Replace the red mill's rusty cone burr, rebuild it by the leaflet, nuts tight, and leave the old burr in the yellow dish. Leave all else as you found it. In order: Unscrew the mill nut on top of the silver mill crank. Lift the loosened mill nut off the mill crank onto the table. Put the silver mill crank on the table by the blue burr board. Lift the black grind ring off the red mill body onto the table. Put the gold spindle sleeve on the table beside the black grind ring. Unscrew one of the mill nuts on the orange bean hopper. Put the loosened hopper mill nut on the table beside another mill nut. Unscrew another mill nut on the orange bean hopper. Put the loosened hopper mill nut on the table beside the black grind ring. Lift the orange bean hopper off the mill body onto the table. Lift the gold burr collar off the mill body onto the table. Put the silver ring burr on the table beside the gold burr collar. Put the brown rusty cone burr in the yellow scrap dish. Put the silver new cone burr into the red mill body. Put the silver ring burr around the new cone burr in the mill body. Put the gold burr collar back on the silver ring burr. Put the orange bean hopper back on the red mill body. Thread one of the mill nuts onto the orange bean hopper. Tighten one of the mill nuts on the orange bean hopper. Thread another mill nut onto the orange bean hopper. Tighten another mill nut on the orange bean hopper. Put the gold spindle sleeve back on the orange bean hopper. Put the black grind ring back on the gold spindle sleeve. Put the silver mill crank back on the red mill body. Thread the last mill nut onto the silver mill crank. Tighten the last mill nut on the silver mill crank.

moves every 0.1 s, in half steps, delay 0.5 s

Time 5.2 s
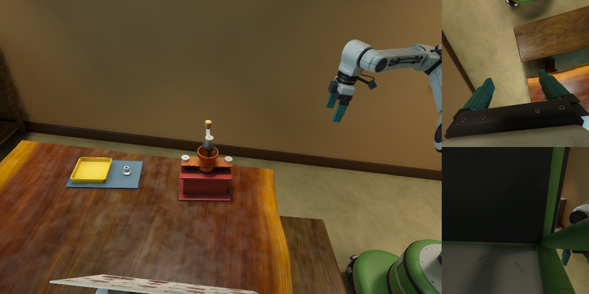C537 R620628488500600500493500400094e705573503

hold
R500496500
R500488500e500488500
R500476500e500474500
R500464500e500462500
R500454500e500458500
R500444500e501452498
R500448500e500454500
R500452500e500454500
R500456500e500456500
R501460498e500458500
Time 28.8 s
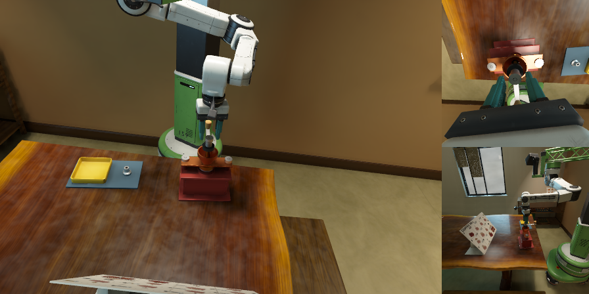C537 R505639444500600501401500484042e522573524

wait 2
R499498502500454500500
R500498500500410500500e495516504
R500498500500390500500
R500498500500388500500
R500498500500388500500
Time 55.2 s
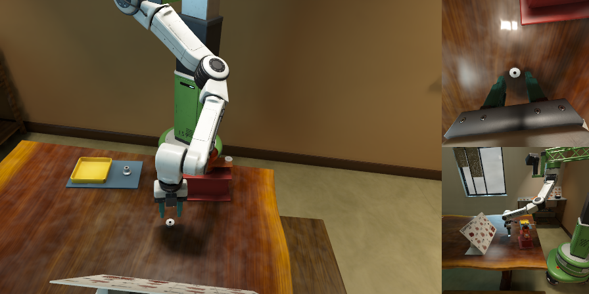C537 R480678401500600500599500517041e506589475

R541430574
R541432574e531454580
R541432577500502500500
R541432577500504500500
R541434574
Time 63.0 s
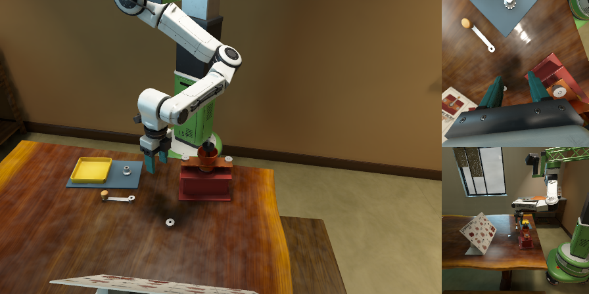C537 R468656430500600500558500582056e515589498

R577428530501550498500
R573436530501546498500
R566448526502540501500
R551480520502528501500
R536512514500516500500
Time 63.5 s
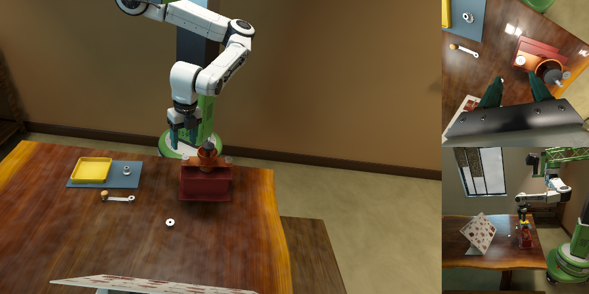C537 R489637438500600499588501547056e523570513

R520532509500508500500e498510512
R507532504
R500520500
hold
hold
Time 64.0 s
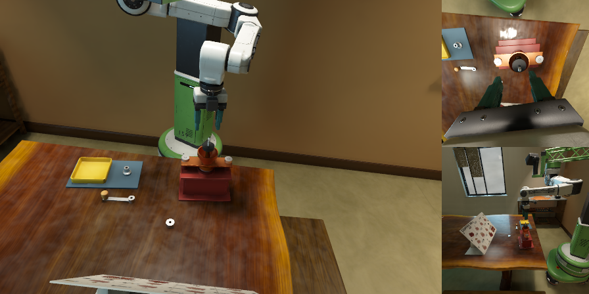C537 R504629444500600500598500519056e525562523

R500500500
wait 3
R500522500
R500546500
R500560500
R500558500498500499477
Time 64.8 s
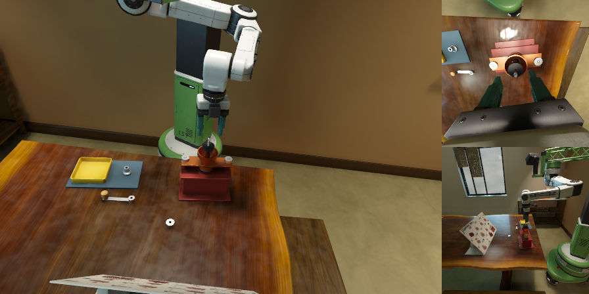C537 R505633444500600500598500517056e524564524

R500542500
R500524500
hold
hold
hold
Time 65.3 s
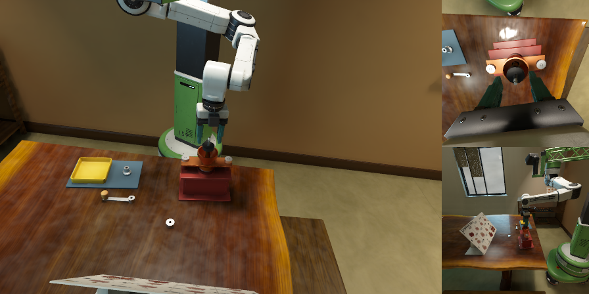C537 R505644444500600500598500517056e523570524

hold
R499500502500500500492
hold
R500500500
hold
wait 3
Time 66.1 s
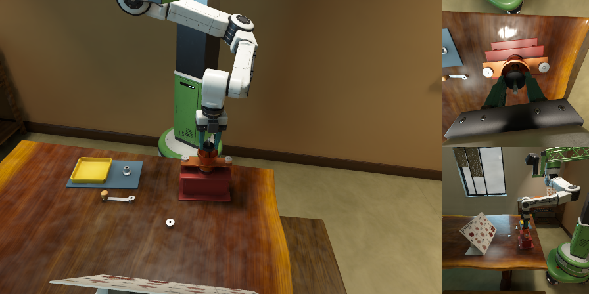C537 R505647444500600499598500517040e523572524

R500502500
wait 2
R500478500e505480496
R500454500
R500434500
R498430499
R499438490
R499458477
R501496457
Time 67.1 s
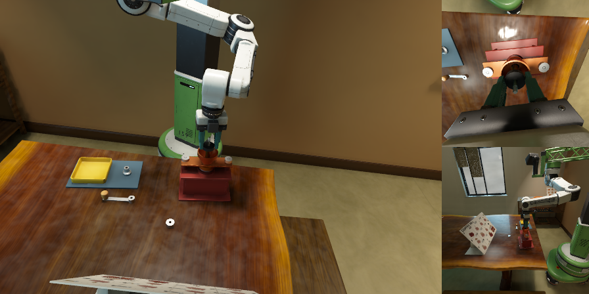C537 R505644444500600499598500517040e523569524

R500532443
R500558431e494526425
R500568427e489534422
R501572422e485538422
R500574424e478544421
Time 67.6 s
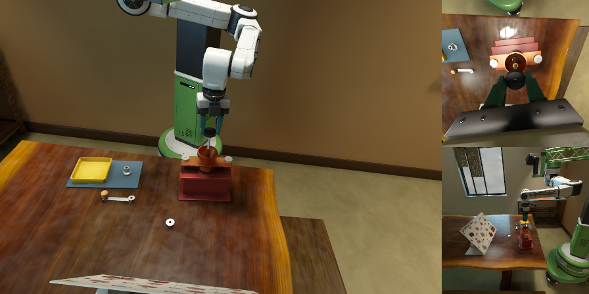C537 R505630441500600500598500517040e525563519

R499576426
R499578428
R502584436
R502590444
R501596454e460546445
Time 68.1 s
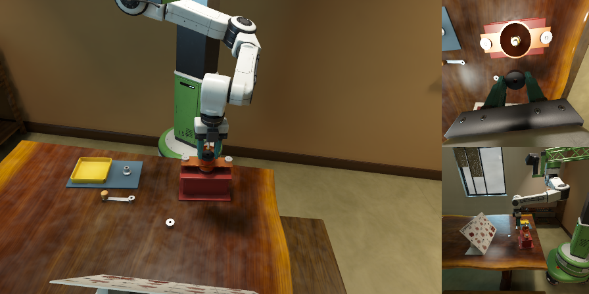C537 R505646422500600500598500517040e521573499

R500598463
R502600476
R501596487
R501578494
R501556498
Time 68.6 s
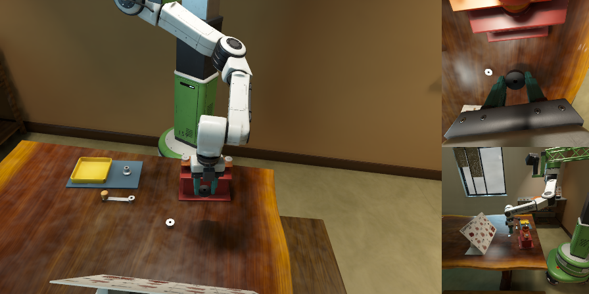C537 R504668405499600500598501517040e511585482

R500536500
R500522500498500499515
hold
R502502501
hold
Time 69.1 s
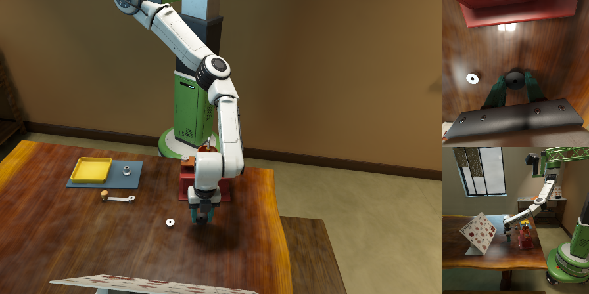C537 R504692401500600500598500517040e501597475

hold
hold
hold
hold
R498474499e514482503
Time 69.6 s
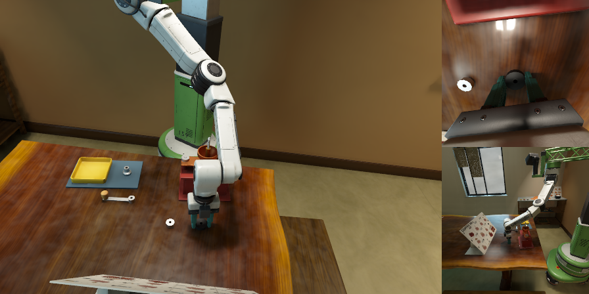C537 R505696401500600499598500517045e499599474

R499444502500500500494e530466512
R501414510
R500398521502500501488
R499392534
R501396547502500501484e550446558
R499404562e547444566
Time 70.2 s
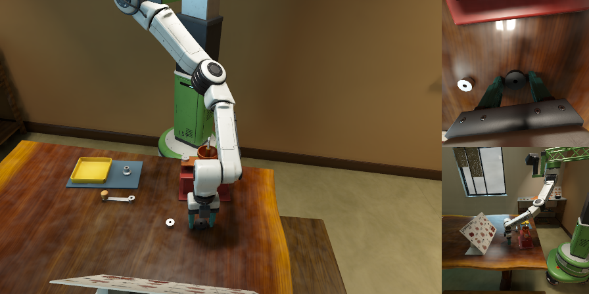C537 R504693401500600499599500517055e502595475

R499408571502500501495
R498412577
R499414578
R499414578e526450579
R499414578e521446576
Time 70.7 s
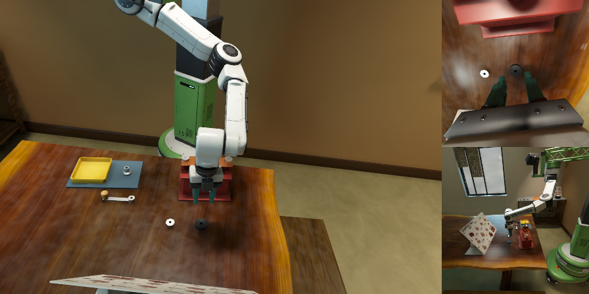C537 R505667409500600499598500517037e515582489

R500416576e515448578
R501422572
R500444557
R500470541
R500502525
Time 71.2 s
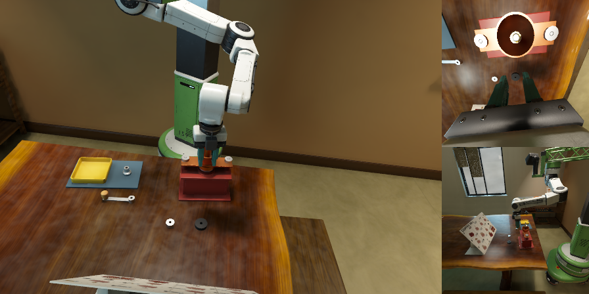C537 R505644428500600499598500517032e523569510

R500520512
R499520502
R500508500
hold
hold
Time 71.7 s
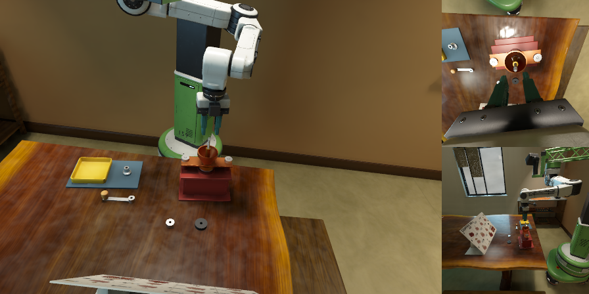C537 R505630443500600500598500517032e524562524

hold
R500520500
R500542500
R500558500e496526495
R500562500
R499560502
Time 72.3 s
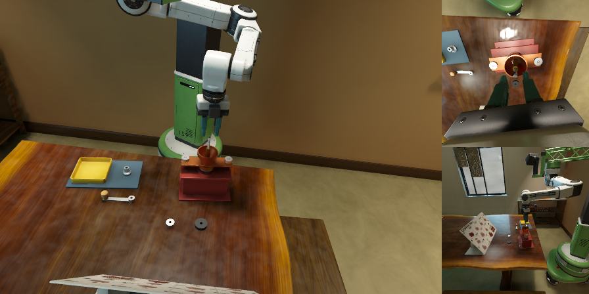C537 R505633444500600500598500517032e524564524

R499552502500500500480
R500536500
R500520500
hold
hold
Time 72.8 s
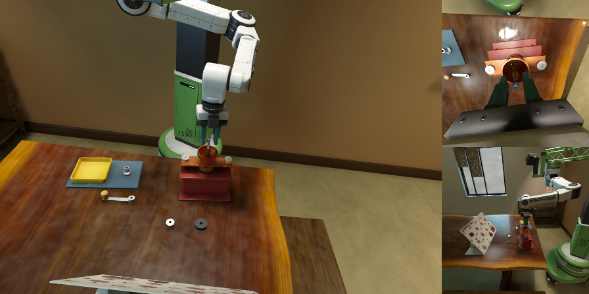C537 R505646444500600500598500517032e523571523

hold
hold
hold
hold
R500476500
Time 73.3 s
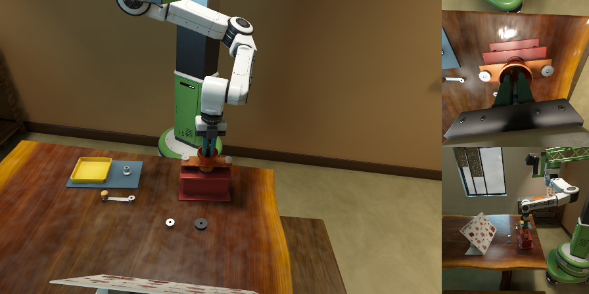C537 R505653444500600500599500517015e522574523

R500450500
R502432501
R500426500e510452503
R500424500
R500422500
R500424500
R498430499
R494456490
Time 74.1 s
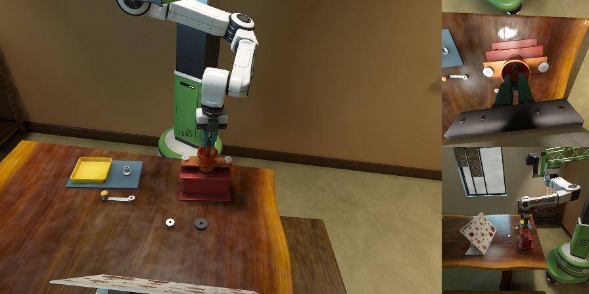C537 R505642444500600500599500517015e524567524

R490484478500496500500
R481522461500486500500
R476552449500474500500e499528442
R470572439500468500500
R469578437500464500500
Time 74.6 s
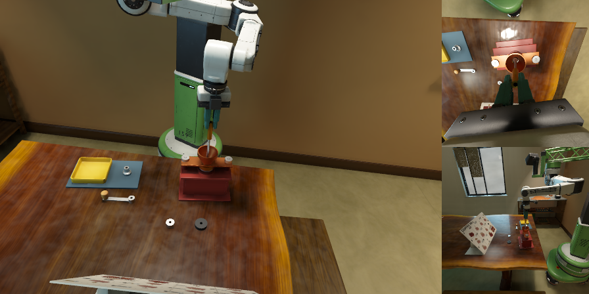C537 R505623444500600500599500517015e525558523

R468580436498462499500
R470582439498460499500
R473588446498462499500
R477594452500462500500e471558449
R481598461500462500500e469556457
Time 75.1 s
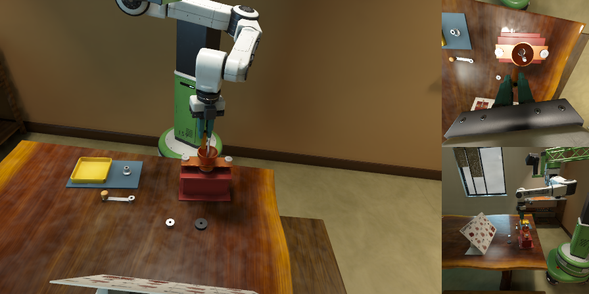C537 R499634432500600501593500536015e524566508

R486600469498462499500e469558466
R490602481498466499500e467562477
R495598488498472499500e468558484
R499580495498484499500e474544490
R501558498e482530495
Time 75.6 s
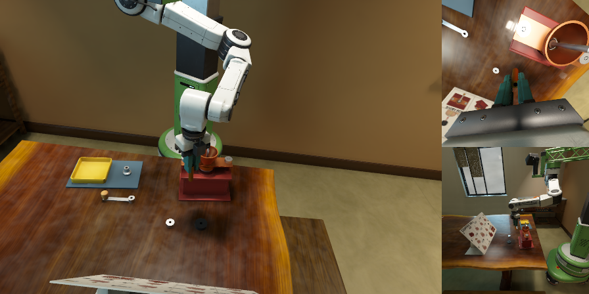C537 R492657418500600501575500566015e516582493

R500536500500498500500e489518496
R499522502500500500517
R500510500
hold
hold
